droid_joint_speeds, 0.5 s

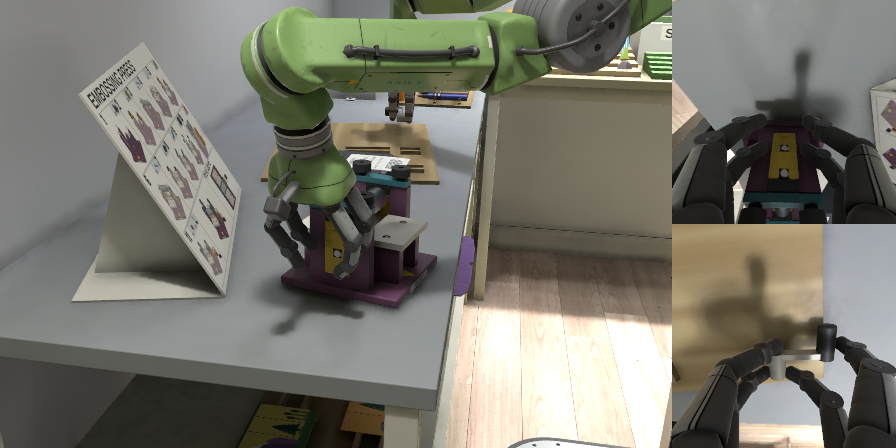R joints 38 20 35 29 149 102 -164, 490 -517 845, 0 0 -100, 7 -100 0, 57, tips 19 -8 147, 18 64 148, -18 8 146, -18 -23 148. L joints 28 -1 50 43 146 131 -88, 464 341 872, -7 -29 -96, 97 -24 0, 38, tips 18 27 146, 18 -27 147, -18 -27 147, -18 28 147. Torso joints 800. Base. Camera 276 1134 1229, 20 -91 -36, -98 -22 0

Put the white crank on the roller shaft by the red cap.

[0.00, -0.03, 0.05, 0.02, -0.02, 0.05, -0.02, 0.57, 0.000, 0.000, 0.000, 0.000, 0.000, 0.000, 0.000, 0.000, 0.000, 0.000, 0.000, 0.000, 0.00, -0.01, 0.02, 0.00, -0.01, 0.02, -0.01, 0.69, 0.000, 0.000, 0.000, 0.000, 0.000, 0.000, 0.000, 0.000, 0.000, 0.000, 0.000, 0.000, 0.000, 0.000, 0.000, 0.000]
